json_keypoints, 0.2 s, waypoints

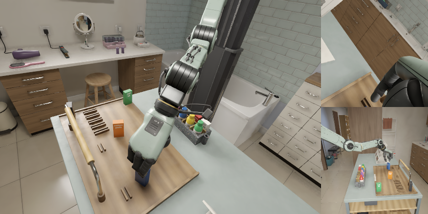R 784 364 116, 3 -7 -100, 95 31 1, 13, tips 20 34 148, 20 79 150, 8 52 89, -14 48 80. Base. Camera 966 550 527, -57 -55 -61, -75 65 12
{"arm": {"points": [780.9, 371.9, 235.5, 768.5, 359.0, 115.7, 799.7, 369.1, 115.9], "thumb": [19.6, 33.6, 148.5], "index": [20.5, 79.1, 150.0], "middle": [7.5, 51.9, 89.3], "ring": [-13.5, 48.4, 79.6]}, "base": [0.0, 0.0, 0.000]}

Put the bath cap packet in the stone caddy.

{"arm": {"points": [780.4, 370.1, 220.3, 765.9, 356.3, 100.5, 801.4, 368.2, 100.7], "thumb": [19.7, 30.4, 148.5], "index": [20.4, 82.5, 150.0], "middle": [7.9, 51.9, 89.3], "ring": [-13.5, 48.4, 79.8]}}
